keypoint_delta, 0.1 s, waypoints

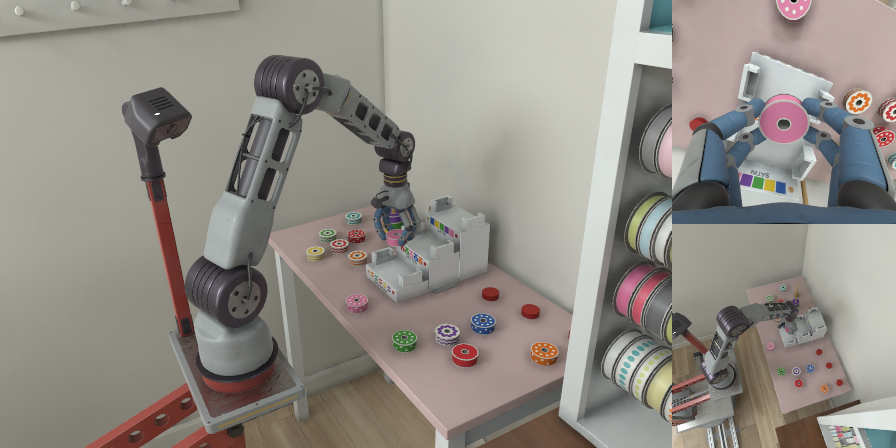R 117 703 1358, 0 100 0, -74 1 67, 39, tips 19 -28 146, 18 27 146, -18 28 146, -18 -27 146. Base. Camera 856, -3 44 90, 100 6 0

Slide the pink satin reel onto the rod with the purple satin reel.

R502492552489499511511499493t499511497i500484495m500484495r500517495 B500500500
